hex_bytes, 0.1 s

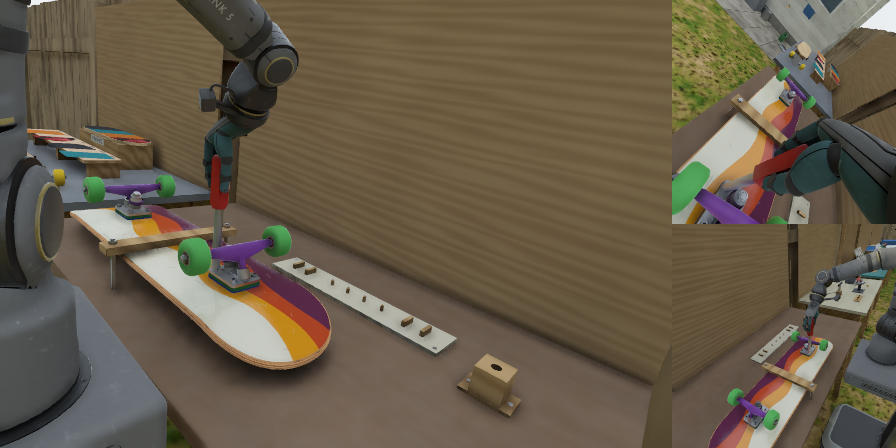R -168 136 620, 3 100 -1, -64 3 77, 23, tips 13 24 106, 18 60 107, 3 60 108. Base. Camera 377, 4 28 96, 99 -14 0

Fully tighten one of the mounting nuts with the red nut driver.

80480480780280287DE52800800800800800800800800800800800800
